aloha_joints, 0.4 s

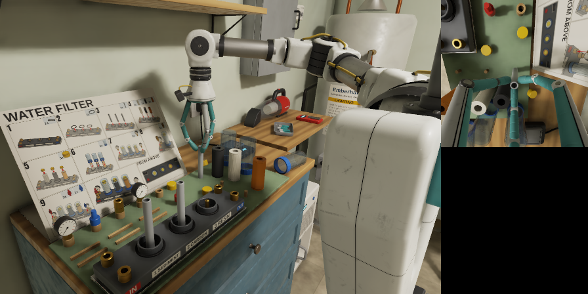R joints 107 41 -96 89 -80 94 -110, 559 -149 110, 0 0 -100, 92 -39 0, 15, tips 0 -14 199, 12 7 199, -12 7 199. Torso joints 321. Base. Camera -37 363 433, 66 -65 -38, -70 -71 2
[1.859, 0.712, -1.668, 1.546, -1.401, 1.633, -1.911, 0.09, 0.000, -0.014, 0.199, 0.012, 0.007, 0.199, -0.012, 0.007, 0.199, 0.321, 0.000, 0.000, 0.000]

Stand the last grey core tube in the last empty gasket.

[1.859, 0.712, -1.668, 1.546, -1.401, 1.633, -1.911, 0.00, 0.000, -0.008, 0.197, 0.004, 0.002, 0.196, -0.003, 0.002, 0.196, 0.322, 0.000, 0.000, 0.000]
